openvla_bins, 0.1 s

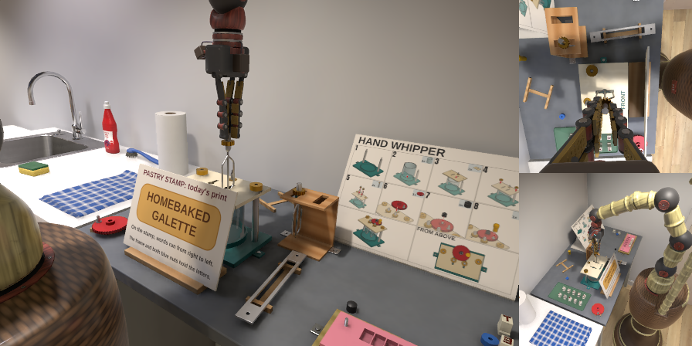R -72 -98 754, -3 95 32, -57 24 -78, 11. Base. Camera 448, 3 -94 -33

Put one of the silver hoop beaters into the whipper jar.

127 135 131 128 128 128 13 128 128 128
